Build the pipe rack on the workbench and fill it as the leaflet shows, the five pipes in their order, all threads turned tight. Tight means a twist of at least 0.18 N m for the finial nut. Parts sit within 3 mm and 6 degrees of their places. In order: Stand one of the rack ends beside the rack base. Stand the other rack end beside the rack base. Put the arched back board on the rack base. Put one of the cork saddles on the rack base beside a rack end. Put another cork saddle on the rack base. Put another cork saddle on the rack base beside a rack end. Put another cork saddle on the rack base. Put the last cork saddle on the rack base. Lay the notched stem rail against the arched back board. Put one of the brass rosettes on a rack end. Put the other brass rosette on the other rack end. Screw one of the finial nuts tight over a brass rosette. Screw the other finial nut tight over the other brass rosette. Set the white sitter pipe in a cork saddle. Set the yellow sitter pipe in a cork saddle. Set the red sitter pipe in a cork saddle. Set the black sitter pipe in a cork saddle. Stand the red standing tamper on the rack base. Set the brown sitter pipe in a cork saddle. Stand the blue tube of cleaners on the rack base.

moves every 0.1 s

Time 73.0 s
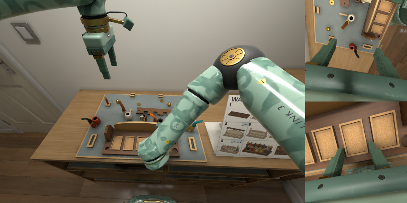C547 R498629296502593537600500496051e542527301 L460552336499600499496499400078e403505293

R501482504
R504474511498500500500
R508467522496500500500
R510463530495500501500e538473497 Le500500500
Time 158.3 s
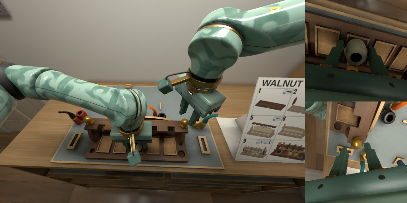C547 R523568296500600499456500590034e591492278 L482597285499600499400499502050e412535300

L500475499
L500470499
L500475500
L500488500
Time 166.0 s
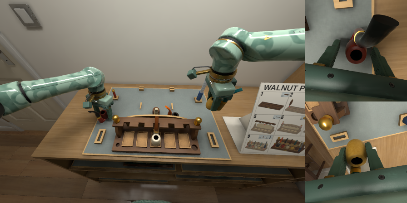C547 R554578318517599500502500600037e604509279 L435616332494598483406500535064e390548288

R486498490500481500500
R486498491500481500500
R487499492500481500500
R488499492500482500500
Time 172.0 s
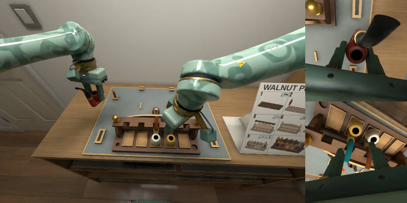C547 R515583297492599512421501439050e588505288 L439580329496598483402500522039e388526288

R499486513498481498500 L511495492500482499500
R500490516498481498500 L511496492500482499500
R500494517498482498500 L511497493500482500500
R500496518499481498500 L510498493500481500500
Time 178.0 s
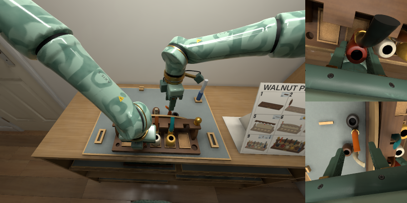C547 R515586327500600500512500401050e576509294 L485606293501598518600500496039e439497296

hold
hold
R500499499
R500500499
R501506500 L499500502
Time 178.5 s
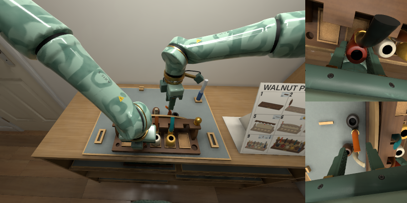C547 R515587327500600500512500401039e576509294 L485606293501598518600500496039e439497296

R501513500 L499501504500499501500
R501519500 L498503506500498501500
R500521499 L498504507500498500500
R500518499 L499506504500498500500
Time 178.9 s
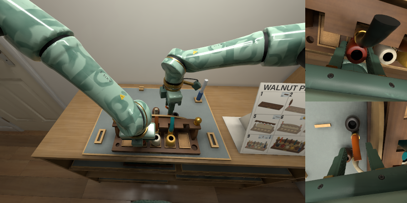C547 R515595327500600500512500401039e575514296 L485608296500599517600500498039e438498296

R500513499 L499507501
R500506499 L500506500
L500505500
L500503499
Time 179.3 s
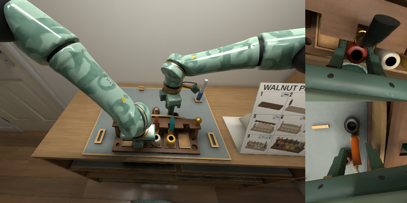C547 R515598327500600500512500401039e575516296 L485610296500598517600501499039e439501298

hold
hold
hold
hold
R500499500500500501461 L500500500500500500510
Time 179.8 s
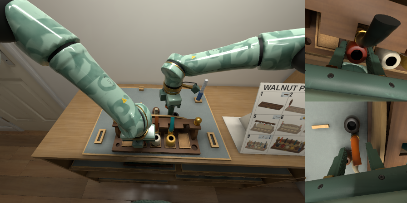C547 R515598327500600500512500401039e575516296 L485611296500598517600501499039e439501298

L500500500500500500508
hold
hold
R500498499 L500498499
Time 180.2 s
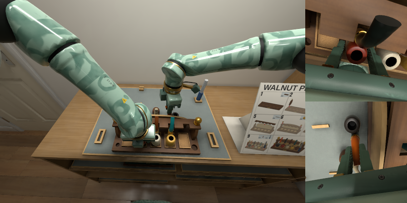C547 R515598327499600500512500401014e575516296 L485611296500598517600501499047e439501298

R500490500 L500489499
R500478500 L500478500
R500463500 L501465499
R501451500500500499500 L500455499499500500500
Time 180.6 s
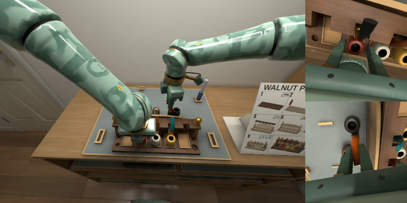C547 R515586327499600500512500401014e576511294 L485599296500598517600501499047e437494294

R501447500 L495453503498500500500
R499446499 L487455509497500500500
R495449497 L476468517496500500500
R490454495500502500500 L465483525496500500500
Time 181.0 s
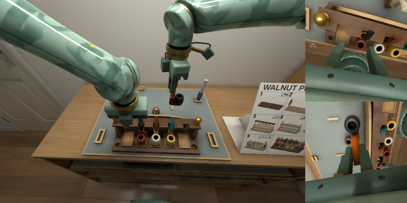C547 R514563326500600500512500401014e576499290 L477583302500599513600500499047e422485286

R486468493500509500500e487481492 L459493529496500501500e453515496
R483483492500515500500 L458498530496500501500e453526499
R483492492500518500500 L458500530497500501500e455532499
R484495492500519500500 L457501530497499501500e461530496
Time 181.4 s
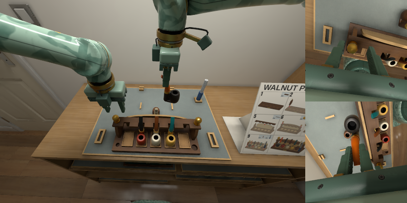C547 R507555323500600500489500401014e570493287 L459581315500600507600500498047e401496285

R485497492500518500500 L458501529497499501500e468528495
R486498491500518500500 L459500529497500501500e473527495
R486499492500518500500 L459501529497500501500e481519495
R486500492500518500500 L459503529497500501500
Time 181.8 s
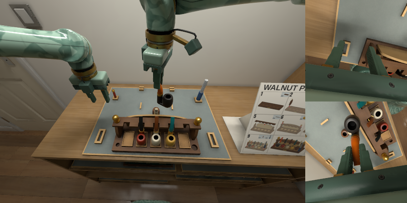C547 R500555319500600500461500408014e566492287 L441582328500600501600500498047e389507282

R487500493500518500500 L466505524498500501500
R487500493500518500500 L474507518
R487499492500518500500 L486505510
R487499492500518500500 L496501503500500500500
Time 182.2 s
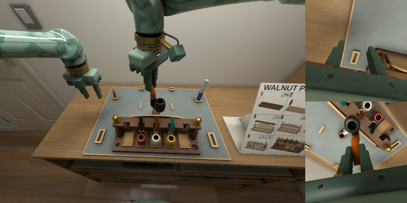C547 R495555316501600500437500422014e561491288 L432584335500600499600500498047e386511282

R487499492500518500500 L500499500
R487499493500518500500
R487499493500518501500
R487499492500518501500
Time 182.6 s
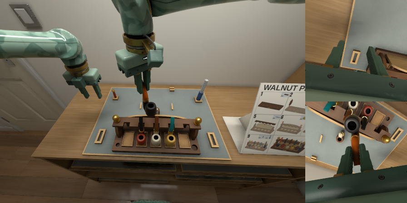C547 R489555314500600499420500440014e556491287 L432584335500600499600500498047e386511282

R487499492500518500500
R486499492500518500500
R486500492500518500500
R486500492500518500500
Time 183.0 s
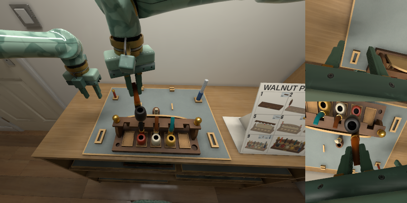C547 R483555310500600499405500467014e551491287 L432584335500600499600500498047e386511282

R485501492500518500500
R484502491500519500500
R484505491500518500500
R484510491500517500500
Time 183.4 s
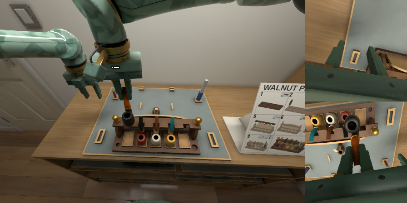C547 R476557307500600499400500492014e545491286 L432584335500600499600500498047e386511282

R484524491500512500500
R486538492500506500500e485516506
R492548494e489522510
R498550497e495523511
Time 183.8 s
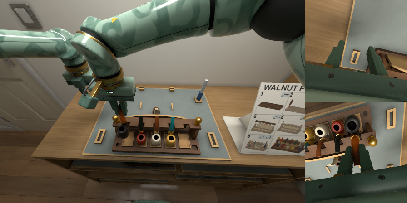C547 R471575304501600499400501504014e539498289 L432584335500600499600500498047e386511282

R500544498
R500535499
R500520499
hold
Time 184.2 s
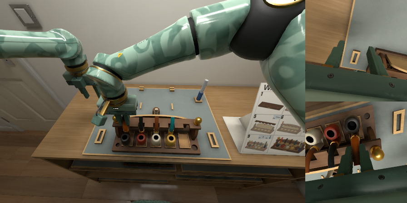C547 R471588304500600499400500504014e537506292 L432584335500600499600500498047e386511282

hold
hold
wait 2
R501499500
hold
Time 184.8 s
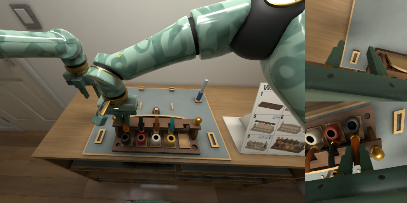C547 R471588304500600499400500504014e537506292 L432584335500600499600500498047e386511282

hold
R500499500
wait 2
R500500501
R500501504
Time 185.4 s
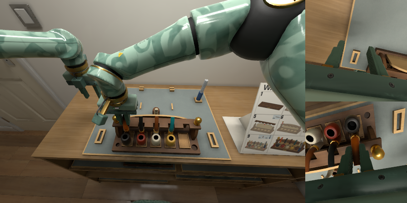C547 R471588305500600499400500504014e537506292 L432584335500600499600500498047e386511282

R500503505
R500505505
R500506503
R500507501
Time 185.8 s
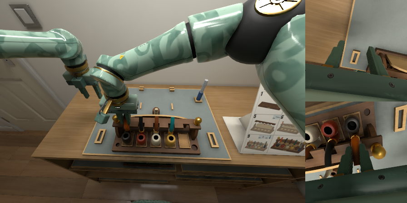C547 R471590307500600499400500504014e536508293 L432584335500600499600500498047e386511282

R500506500
R500505500
hold
hold
hold
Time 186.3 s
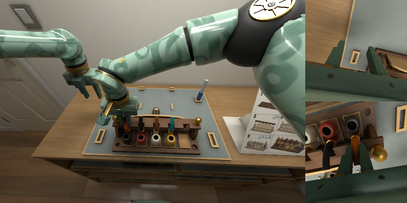C547 R471592307500600499400500504014e536509293 L432584335500600499600500498047e386511282

R500500499500500500511 L500500500500500500493
hold
hold
L500499499
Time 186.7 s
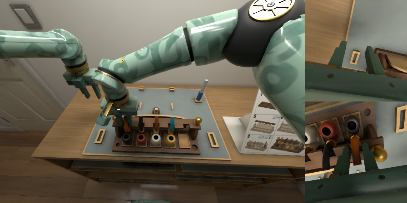C547 R471592307500600499400500504025e536509293 L432584335500600499600500498040e386511282

R500493500 L502501505500502500500
R500482500 L505505517500506500500
R507473505 L508509527500511500500
R519470512 L509511532500515500500
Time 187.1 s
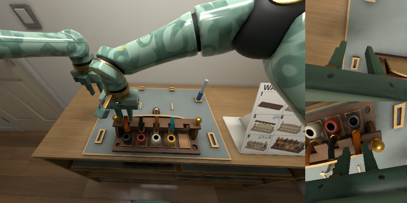C547 R472585308500600499400500504025e538505293 L434587342500600499599500489040e391514287

R531475520 L510511533501517500500
R540487525 L509510532501517500500
R545499528500499500500 L508511532501517501500
R546507529 L509512533501518501500
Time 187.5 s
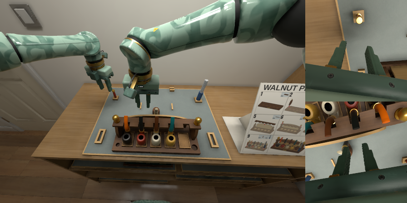C547 R490580320500600499400500503025e552501293 L438592358499600499592500461040e402521296

R539513524 L509514530501516500500
R528518517 L507517524501512500500
R516516510 L503514515501508500500
R506508504 L501507506
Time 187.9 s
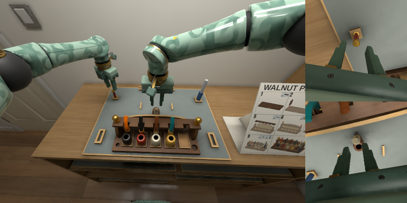C547 R501586327500600499400500503025e561506295 L441599367500600499585500447040e413530301

hold
hold
R500499499
hold
R500500499500499500514 L500500499
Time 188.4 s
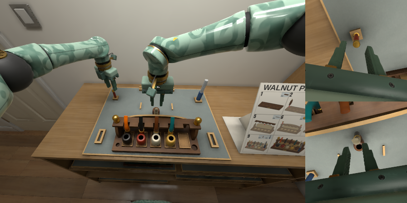C547 R501586327500600499400500503025e561506295 L441599367500600500585500447040e414530302

R499504499 L501507500
R499510499 L502515500500501500500
R500517500 L501517500
R500522500 L500514500500500500500
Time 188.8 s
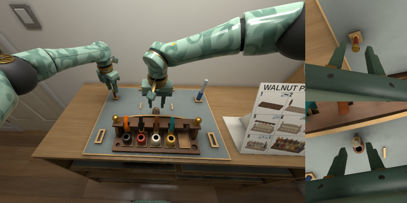C547 R501591327500600499400500502039e560508296 L441604367500600500584500446040e415534302

R500520499 L500508499
R500514499
R500507499
hold
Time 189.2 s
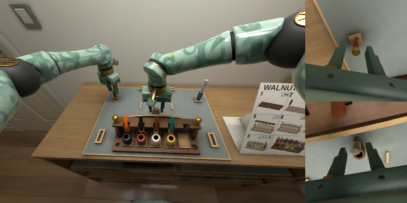C547 R501598327500600499400500502039e560512298 L441606367500600499584500446040e415535302

hold
hold
R500500499500499500461 L500499500500500500460
hold
hold
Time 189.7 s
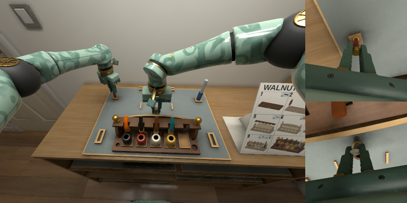C547 R501598327500600499400500501014e560513298 L441606368500600499584500446015e415535302

R500499500
R500494500 L501497499
R500484500 L500492499
R501471499 L501485496e496487499
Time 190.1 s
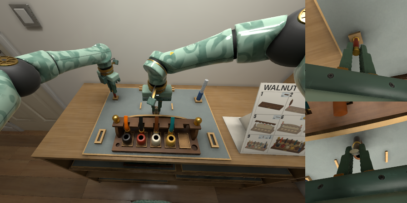C547 R501596327500600499400500501014e560511297 L442605367500600499584500446015e415534302

R501457499 L502480491
R500448500 L504473483
R500446500500501500500 L507464473
R502448498 L508459467
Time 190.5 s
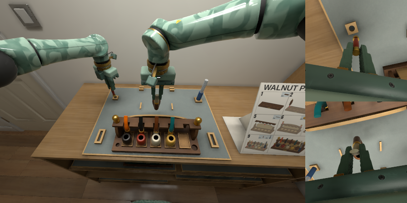C547 R501574327500600499400500502014e562500292 L443593360499600500584501446015e408524299

R506450494 L509458465
R508461493500495500500 L509458465
R508479493500487500500e504492495 L510459465e487469483
R507492494500483500500e508494495 L510464462
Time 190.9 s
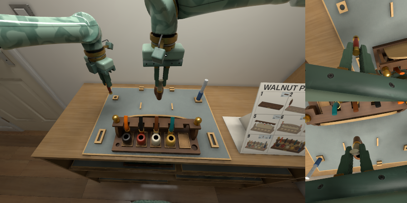C547 R504557324500600499400500492014e565491287 L447575345500600500584501446015e399510292

R507496495500482500500e508494495 L511471457
R506496494500482500500 L513478451
R506497494500482500500 L513489448
R506497495500482500500 L514496448
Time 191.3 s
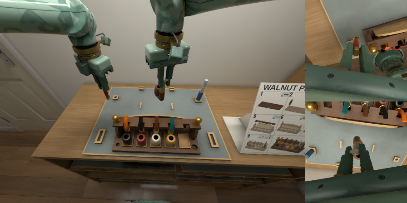C547 R507556322500600499406499465014e568490286 L452566325499600500584501446015e394501284

R506498496500482500500 L514499447
R506498495501482500500 L514502447
R505498495501482500500 L515506447499500499500
R505498495500482500500 L512517455
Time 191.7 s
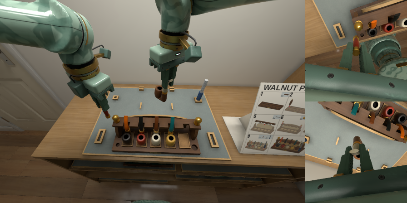C547 R509556320500600500418500443014e572490285 L457567305499600500584501446015e391497279

R505499495500482500500 L508534470
R505499496500482500500 L505546483
R505499497500482500500 L502551493
R505499496500482500500 L500548498
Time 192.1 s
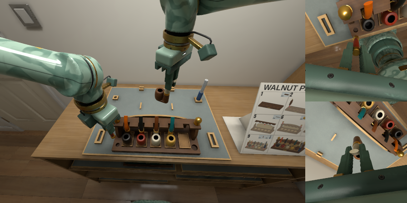C547 R511555319500600500436500423014e575490284 L460583293499600499584500446015e393505285

R505499495500482499500 L500541499
R505499495500482499500 L500528500
R505499495500482500500 L500512500
R505500495500482500500
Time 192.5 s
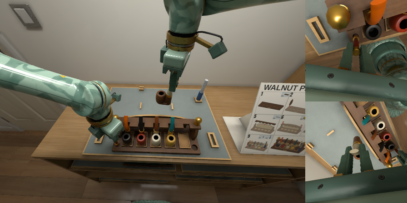C547 R514555316500600500464500407014e577490283 L460598293500600499584500446015e394513289

R505500495500482500500
R505499496500482500500
R505499496500482500500
R504499495500482500500
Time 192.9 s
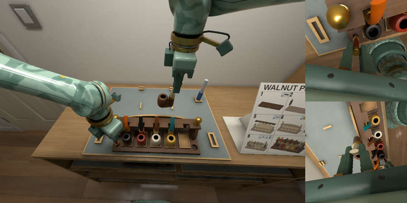C547 R516555315500600500488500401014e580490283 L460598293500600499584500446015e394513289

R504500495500482500500
R505500496500483500500
R505499496499482500500
R504499495500482500500
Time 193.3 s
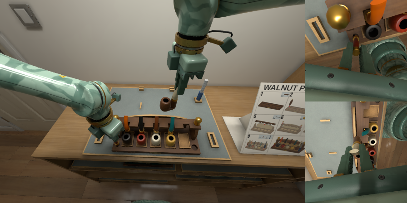C547 R518555313500600500515500401014e583490282 L460598293500600499584500446015e394513289

R504499495500482500500
R505499496500482500500
R505500496500482500500
R504500495500482500500
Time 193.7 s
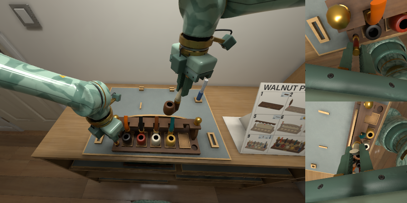C547 R520555312500600500542500409014e585491281 L460598293500600499584500446015e394513289

R504500495500482500500
R505500495500482500500
R505500495500482500500
R505500495500482500500e504497496
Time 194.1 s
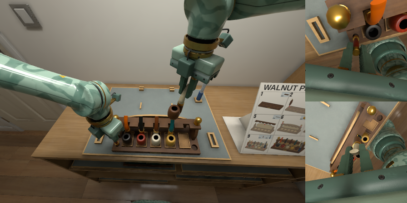C547 R522555309500600500569500427014e588491280 L460598293500600499584500446015e394513289

R505500495500482500500
R505500495500482500500
R505500495500483500500
R505501495500483500500
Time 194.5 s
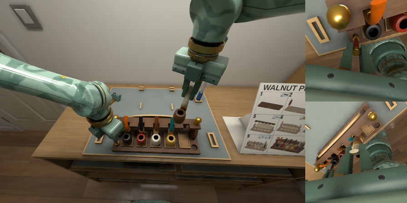C547 R524556308500600500584501446014e590491279 L460599293500600499584500446015e394513289

R506501495500482499500
R506501494500482499500
R505502494500482500500
R505503494500482500500
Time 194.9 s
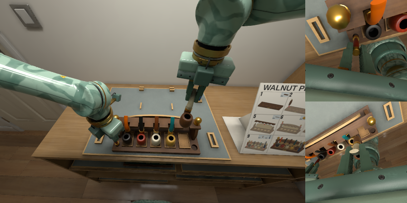C547 R527557305500600500597500474014e593492278 L460599293500600499584500446015e394513289

R506504494500482500500
R507514493500485500500
R509530492499491500500
R507543493
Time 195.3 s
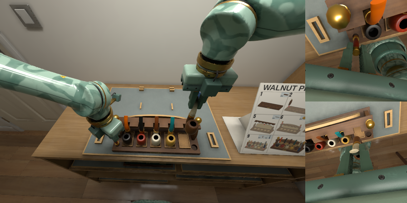C547 R530565303500600500600500496014e597496278 L460599293500600499584500446015e394513289

R503550496500499500500
R500548498
R500539499e496516511
R500527499
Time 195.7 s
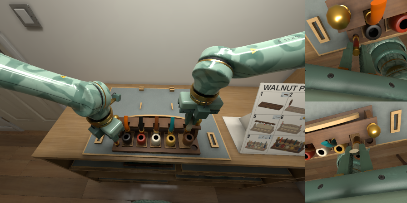C547 R531583302500600500600500497014e596505284 L460599293500600499584500446015e394513289

R500511499
hold
R500499499
hold
